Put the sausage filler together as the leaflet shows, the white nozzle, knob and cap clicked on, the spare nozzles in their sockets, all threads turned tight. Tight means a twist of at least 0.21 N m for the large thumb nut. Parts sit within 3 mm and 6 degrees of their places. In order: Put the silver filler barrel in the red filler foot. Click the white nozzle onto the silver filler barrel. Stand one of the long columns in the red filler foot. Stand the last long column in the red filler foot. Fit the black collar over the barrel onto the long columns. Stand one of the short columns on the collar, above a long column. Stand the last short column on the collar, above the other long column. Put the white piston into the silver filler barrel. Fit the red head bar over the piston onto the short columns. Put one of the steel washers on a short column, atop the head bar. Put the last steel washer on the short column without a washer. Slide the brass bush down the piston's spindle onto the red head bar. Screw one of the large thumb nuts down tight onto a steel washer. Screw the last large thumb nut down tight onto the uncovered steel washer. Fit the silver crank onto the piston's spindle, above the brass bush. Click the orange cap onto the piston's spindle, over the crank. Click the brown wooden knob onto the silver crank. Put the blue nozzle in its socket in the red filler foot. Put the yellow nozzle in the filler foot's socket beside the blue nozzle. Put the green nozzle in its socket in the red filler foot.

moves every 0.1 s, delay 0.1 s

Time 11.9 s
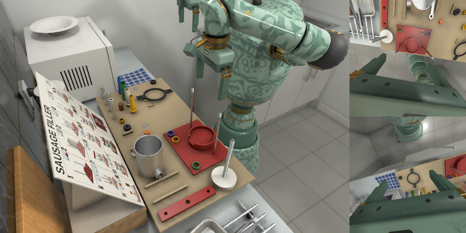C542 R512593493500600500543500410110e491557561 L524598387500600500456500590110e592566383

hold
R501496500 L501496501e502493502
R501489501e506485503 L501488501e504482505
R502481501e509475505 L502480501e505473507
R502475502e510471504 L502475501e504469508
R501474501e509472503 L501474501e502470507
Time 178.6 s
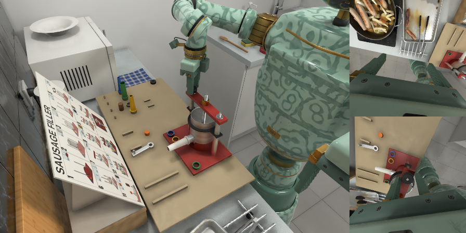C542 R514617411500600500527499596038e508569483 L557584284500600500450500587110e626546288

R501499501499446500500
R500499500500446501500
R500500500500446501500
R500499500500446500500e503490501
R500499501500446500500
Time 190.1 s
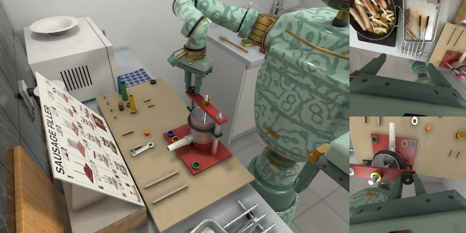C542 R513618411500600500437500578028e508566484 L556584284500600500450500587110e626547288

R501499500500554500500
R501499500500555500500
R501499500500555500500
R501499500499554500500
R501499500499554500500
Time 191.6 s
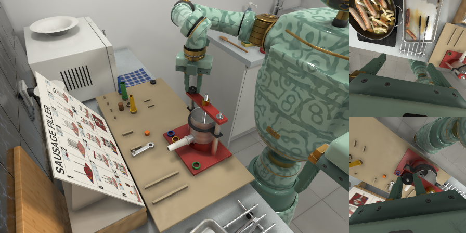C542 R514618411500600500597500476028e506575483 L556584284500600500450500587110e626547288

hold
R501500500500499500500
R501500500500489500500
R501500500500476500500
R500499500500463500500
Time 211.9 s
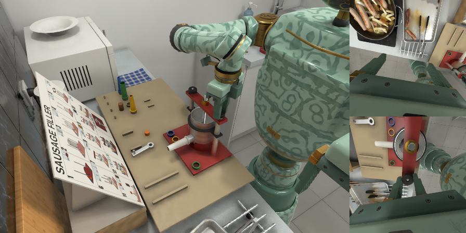C542 R533617379500600500580500560028e505583443 L557584284500600500450500587110e626547288

R501501501499557500500
R501501501499556500500
R501501500499547500500
R501501500499536500500
R501501500499521500500
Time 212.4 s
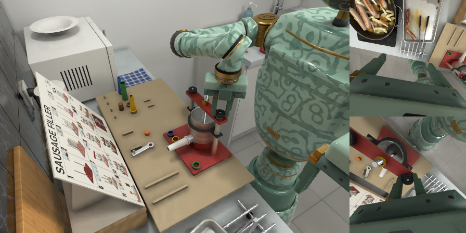C542 R533617379500600500596500473028e505589441 L557584284500600500450500587110e626547288

hold
hold
R501500500500500500500
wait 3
R501500500500500500510
hold
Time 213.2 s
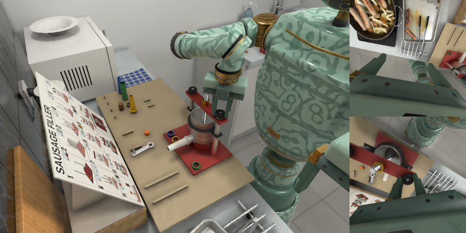C542 R534617379500600500594500466030e505589441 L557584284500600500450500587110e626547288

hold
R500500501499499500500
hold
R500499501500489500500
R500498500501475500500
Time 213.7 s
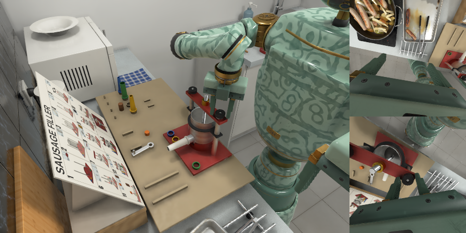C542 R534618379500600499596500473038e505589441 L557584284500600500450500587110e626547288

R500498500501462500500
R500499500500452500500
R500499500500447500500
R501499501500446500500
R501499501500445500500
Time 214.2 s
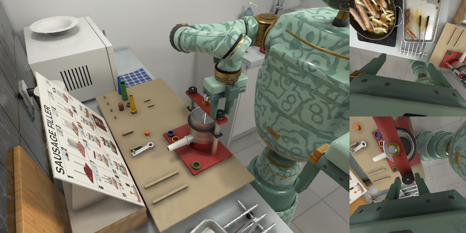C542 R533617379500600500588500547038e505583443 L557584284500600500450500587110e626547288

R501499500500445500500
R500499500500445500500e500490503
R500500500500445500500
R500500500500446500500
R500499501500446500500
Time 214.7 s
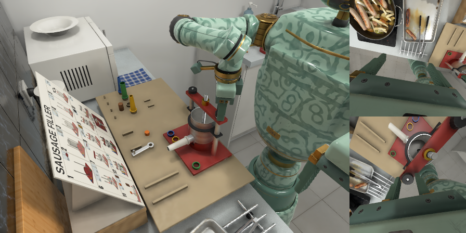C542 R533617378500600500495500600038e505575445 L557584284500600500450500587110e626547288

R500499501500446500500
R501499500500446500500
R500499500500445500500
R500500500500445500500
R500500501499446500500
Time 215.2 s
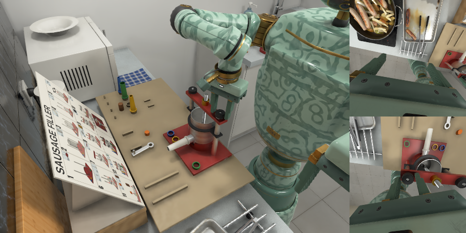C542 R533617379500600500412500548038e506568446 L557584284500600500450500587110e626547288

R501499501499445500500
R501499501500446500500
R500499500500446500500e502494499
R500499499500446500500
R500500500500445500500
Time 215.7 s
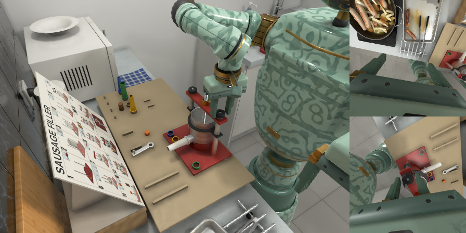C542 R533617378500600500413500451038e507564447 L557584284500600500450500587110e626547288

R501500501500445500500
R501499501500446500500
R500499500500445500500
R500500500500445500500
R500500500500446500500
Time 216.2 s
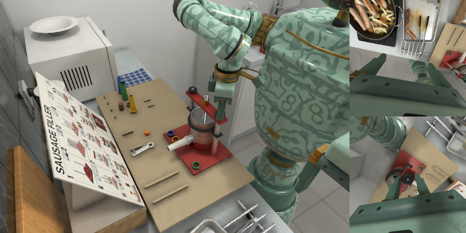C542 R533617379500600500497500400038e508559448 L557584284500600500450500587110e626547288

R501499501500446500500
R501499500500445500500
R501500500500446500500
R500500500500453500500
R500499501500462500462
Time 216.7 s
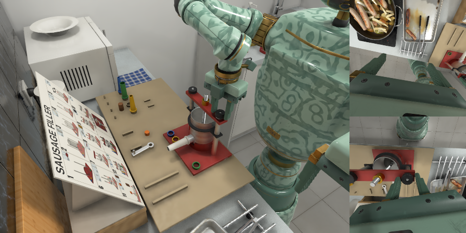C542 R533617379500600500581500441038e509556448 L557584284500600500450500587110e626547288

R500499501500477500500
R501500500500491500500
hold
R501500500500501500500
R501500500500512500500
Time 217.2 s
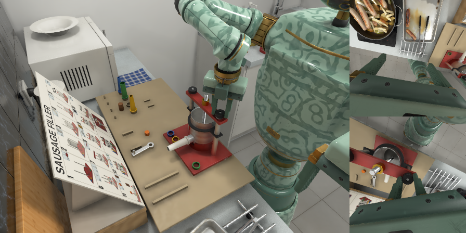C542 R533617379500600500591500459028e509555448 L556584284500600500450500587110e626547288

R501500500500525500500
R501500500500538500500
R501500500500549500500
R501500500500553500500e496510500
R501500500500554500500
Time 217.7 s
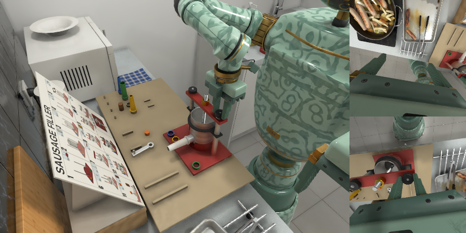C542 R533617379500600500540500409028e508558448 L557584284500600500450500587110e626547288

R501500500500555500500
R501500500500555500500
R501500500500555500500
R501500500500554500500
R501500500500554500500
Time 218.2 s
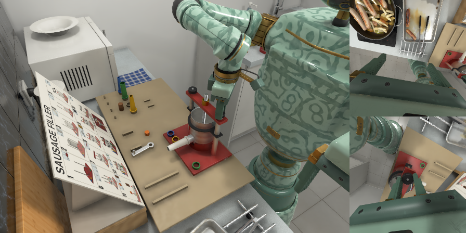C542 R533617379500600500443500418028e507562447 L557584284500600500450500587110e626547288

R501500500500555500500
R501500500500555500500
R501500500500555500500
R501500500500555500500
R501500500500555500500
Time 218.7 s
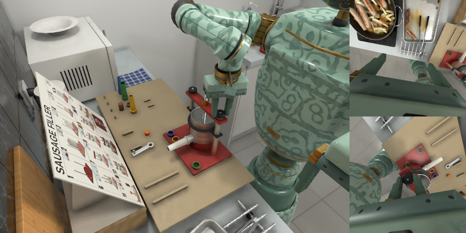C542 R533617379500600500400500495028e506565447 L557584284500600500450500587110e626547288

R501500500500555500500
R500500500499554500500e497513498
R500500500499554500500
R500500500500555500500
R500500500500555500500
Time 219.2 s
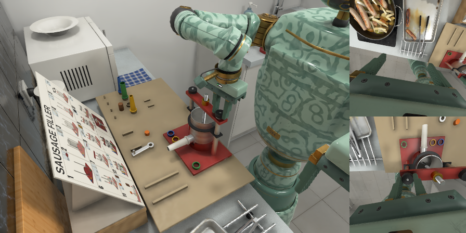C542 R533617379500600500452500588028e505571446 L557584284500600500450500587110e626547288

R500500500499554500500
R500500500499555500500
R500500500499555500500e499515497
R500500500499555500500
R500500500499554500500
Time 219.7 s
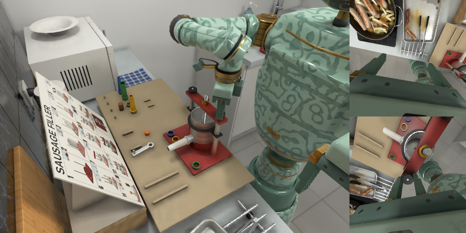C542 R533617379500600500541500591028e505577445 L557584284500600500450500587110e626547288

R500500500499555500500
R500500500499555500500
R500500500499555500500e501517495
R500500500500553500500
R500500500500547500500
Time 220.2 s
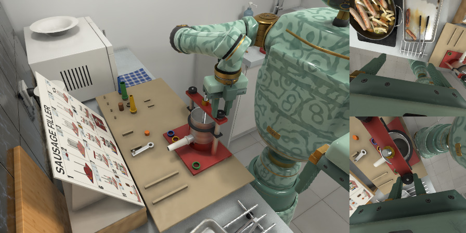C542 R533617379500600500599500513028e505584443 L557584284500600500450500587110e626547288

R500500500499538500500
R500500501500523500500
hold
R500500501500501500500
hold
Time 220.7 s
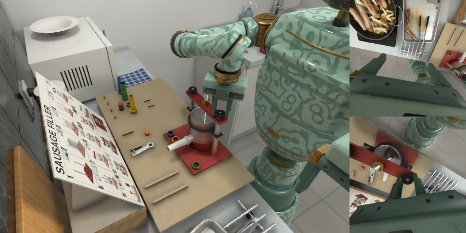C542 R533617379500600500594499467028e505588441 L557584284500600500450500587110e626547288

R500500500500500500510
hold
R501500501500499500500
R501499501500489500500
R501499500500475500500
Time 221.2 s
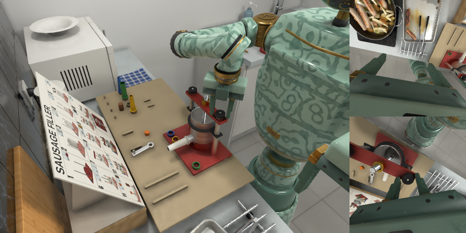C542 R533618379501600500595499469038e505588441 L557584284500600500450500587110e626547288

R500499500500461500500
R500500501500452500500
R500500501500447500500
R501499500500446500500
R501499500500446500500e500489502
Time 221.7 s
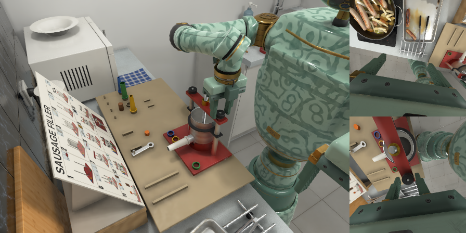C542 R533618379500600500588500548038e505583443 L557584284500600500450500587110e626547288

R500499500500445500500
R500500501499445500500
R500499501499445500500
R501499501500445500500
R501499500500446500500
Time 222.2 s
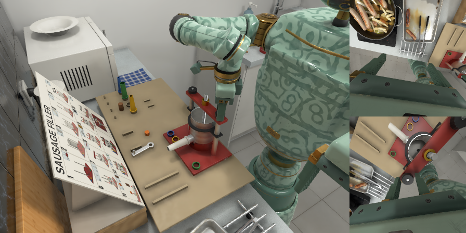C542 R533617379500600500495500600038e505574446 L557584284500600500450500587110e626547288

R500499500500446500500
R500499500500446500500
R500500500500446500500
R501500500499446500500
R501499501499445500500e501493503
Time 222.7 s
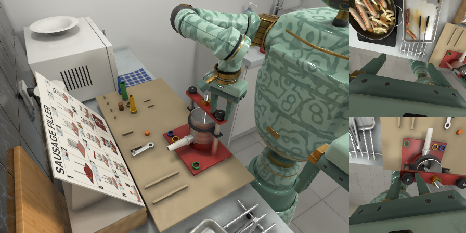C542 R533618378500600500413500548038e506568447 L557584284500600500450500587110e626547288

R500499501500445500500
R500499500500445500500
R500500500500446500500
R501500500500446500500
R501499501500445500500
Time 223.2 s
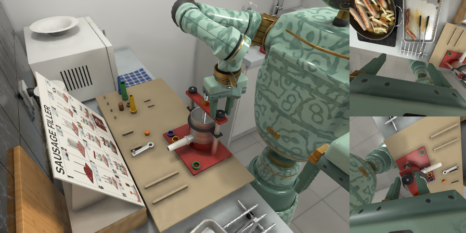C542 R533618379500600500408500460038e507564447 L557584284500600500450500587110e626547288

R500499501499445500500
R500499500499445500500
R500500500500446500500
R500500500500446501500
R501499500500445500500
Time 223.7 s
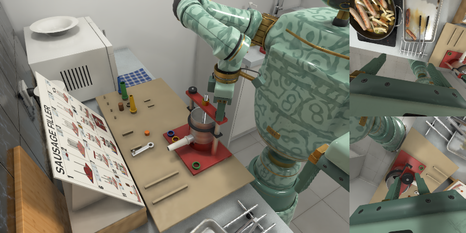C542 R533618379500600499496499400038e508559448 L557584284500600500450500587110e626547288

R501499501500446500500
R500499501500446500500
R500500501500446500500
R501500500500452501500
R501500500500462501461
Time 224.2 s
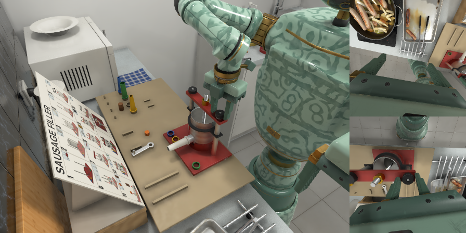C542 R533618379500600499576499435038e509556448 L557584284500600500450500587110e626547288

R501499500500477500500
hold
hold
R501499500500501500500
R501499500500511500500
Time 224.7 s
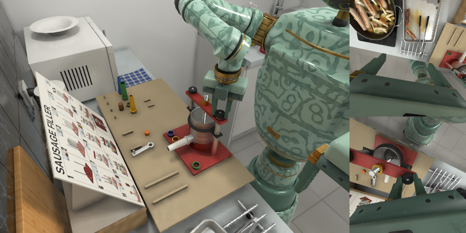C542 R533618379500600499591500459028e509555448 L556584284500600500450500587110e626547288

R501500500500525500500e498505500
R501500500500539500500
R501500500500549499500
R501500500500553499500
R501500500500554499500
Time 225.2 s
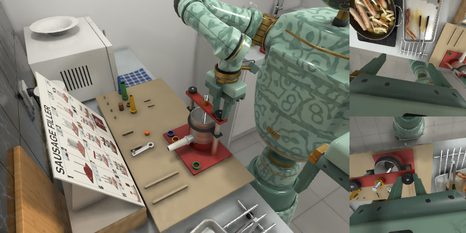C542 R533618379500600500549500413029e509557448 L557584284500600500450500587110e626547288

R501500500500555500500
R501500500500555500500
R501500500500555500500
R501500500499554500500e496512500
R501500500499554500500
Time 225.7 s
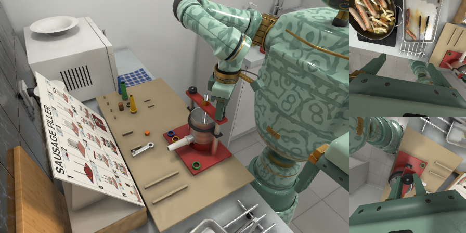C542 R533618379500600500443500418029e507561447 L557584284500600500450500587110e626547288

R501500500499555500500
R501500500499555500500
R501500500499555500500
R501500500499554500500
R500500500500554500500
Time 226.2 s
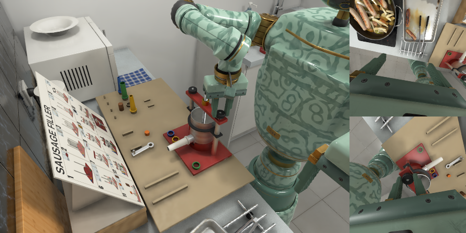C542 R533618379500600500400500495029e506565447 L556584284500600500450500587110e626547288

R500500500500555500500
R500500500500555500500
R501500500500555500500
R500500500500555500500
R500500500500554500500
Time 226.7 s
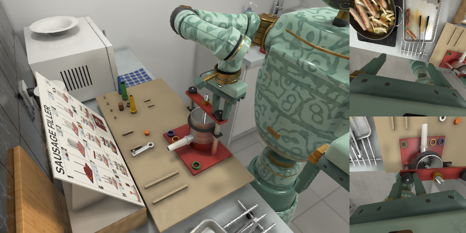C542 R533618379500600500444500583028e505570446 L557584284500600500450500587110e626547288

R500500500500554500500e498515498
R500500500500555500500
R500500500500555500500
R500500500500555500500
R500500500500554500500
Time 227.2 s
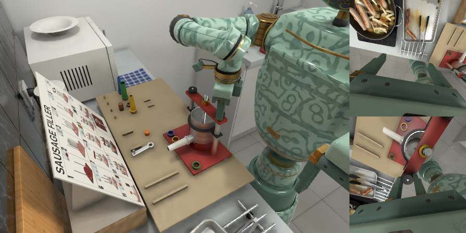C542 R533618379500600500550500587028e505578445 L557584284500600500450500587110e626547288

R500500500500554500500
R500500500500555500500
R500500500500555500500
R500500500499554500500e501517495
R500500500499547500500
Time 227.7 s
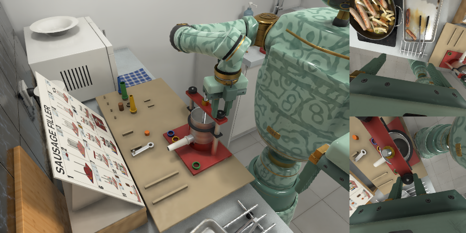C542 R533618379500600500600500503029e505585443 L557584284500600500450500587110e626547288

R500500500499538500500
R500500500500523500500
R500500500500509500500
Re501505498
hold
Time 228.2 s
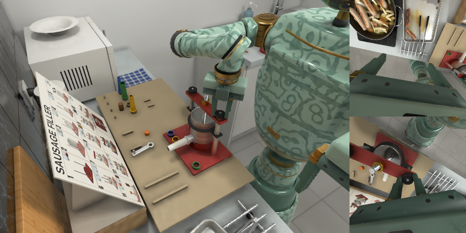C542 R533618379500600500594500466028e505589441 L557584284500600500450500587110e626547288

hold
R500500500500499500510
hold
hold
R501499501
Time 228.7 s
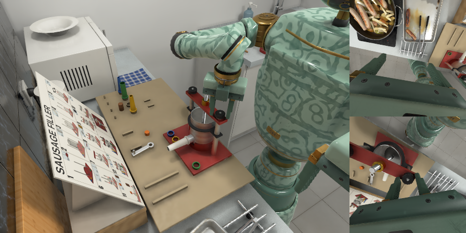C542 R533618378500600500594500467038e505589441 L557584284500600500450500587110e626547288

hold
R501499501500489500500
R500500500500475500500
R500500500500462500500
R500499500500452500500
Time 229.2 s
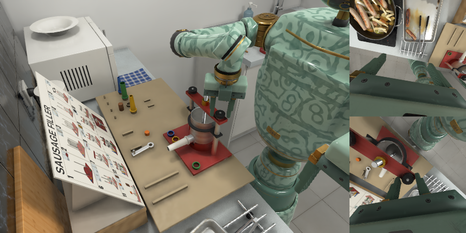C542 R533618379500600500600500500038e505586442 L557584284500600500450500587110e626547288

R500499500500446500500
R501499501500446500500
R501500501499445500500
R500500501500445500500
R500499500500446500500
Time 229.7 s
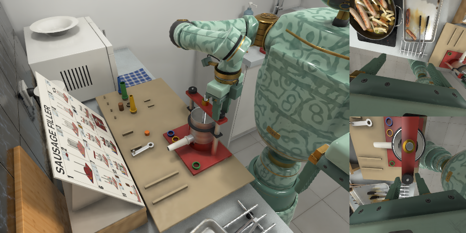C542 R534618379500600500561500579038e505580444 L557584284500600500450500587110e626547288

R500499500500446500500
R501499500500446500500e500492503
R501499500500446500500
R501499500500445500500
R500500501500445500500
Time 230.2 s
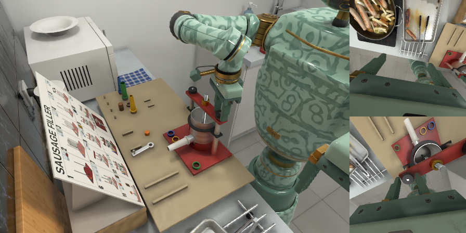C542 R534618379500600500456500590038e505572446 L557584284500600500450500587110e626547288

R500500501499445500500
R500499500499446500500
R500499500500446500500
R500499500500446500500
R501500500500445500500
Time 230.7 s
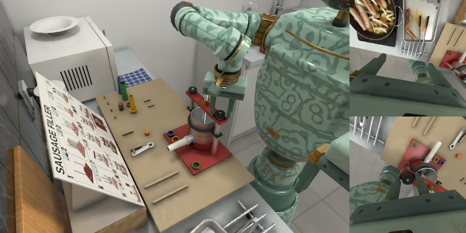C542 R533618379500600500400500510038e506566447 L557584284500600500450500587110e626547288

R501500501500445500500
R500499501500446500500
R500499500500446500500
R500499500500445500500
R501499500500445500500
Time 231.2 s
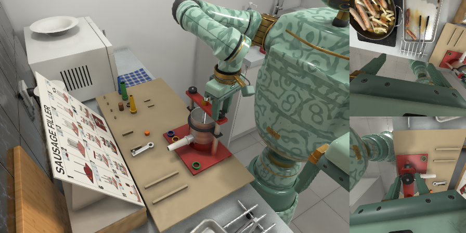C542 R533618379500600500440500420038e507561447 L557584284500600500450500587110e626547288

R501500501500446500500
R500500500500446500500
R500500501500446500500
R500499500500445500500
R501499500500445500500
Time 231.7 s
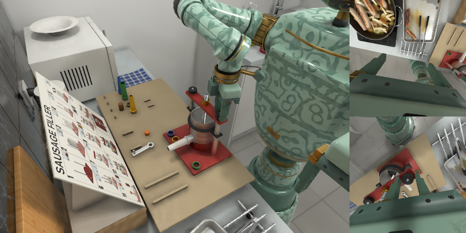C542 R533618379500600500536500407038e509557448 L557584284500600500450500587110e626547288

R501499500500446500500
R500499501500453500500
R500500501500462500461
R500500500500477500500
hold
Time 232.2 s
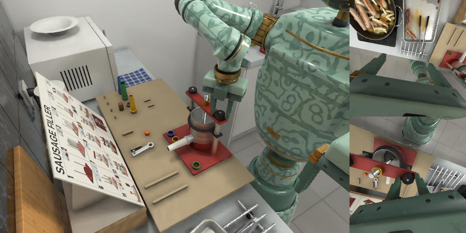C542 R533618379500600500591500458028e509555448 L557584284500600500450500587110e626547288

hold
R501499500500501500500
R501499500500511500500
R501500500500525500500e498505499
R501500500500539500500
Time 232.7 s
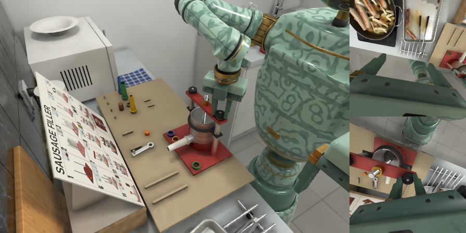C542 R533618379500600500586500449028e509555448 L556584284500600500450500587110e626547288

R501500500500550500500
R501500500500554500500
R500500500500555500500
R500500500500555500500
R500500500500556500500
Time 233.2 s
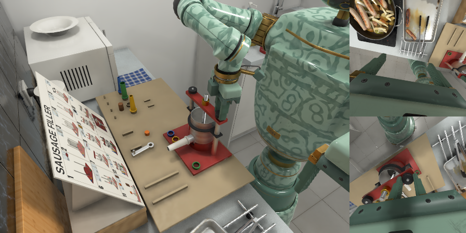C542 R533618379500600500500500400028e508559448 L557584284500600500450500587110e626547288

R500500500500556500500
R501500500500555500500
R500500500500555500500e497510499
R500500500500555499500
R500500500500556499500
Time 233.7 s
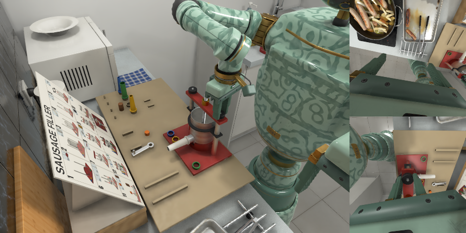C542 R533618379500600500414500449028e507563447 L557584284500600500450500587110e626546288

R501500500500556500500
R501500500500556500500
R501500500500555500500
R501500500500555500500
R501500500500555500500e496513499
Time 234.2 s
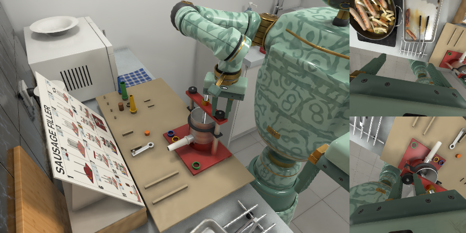C542 R533618379500600500413500549028e506568447 L557584284500600500450500587110e626546288

R501500500500555500500
R501500500500555500500
R501500500499555500500
R501500500499555500500
R501500500500555500500
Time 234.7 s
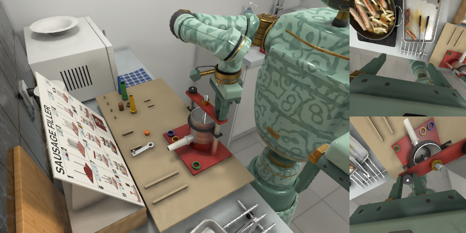C542 R533618379500600500497500600028e505574445 L557584284500600500450500587110e626547288

R501500500500555499500
R501500500499555499500e499516498
R500500500499555500500
R500500500500556500500
R500500500500555500500e500517496
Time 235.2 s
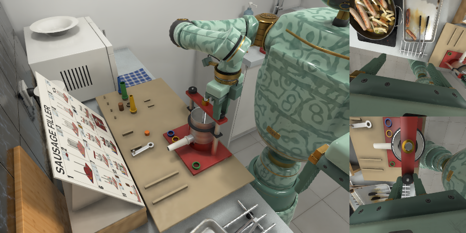C542 R533618379500600500584500555028e505581444 L557584284500600500450500587110e626547288

R500500500499548500500
R501500500499539500500
R501500500499523500500
R500500500500509500500
hold
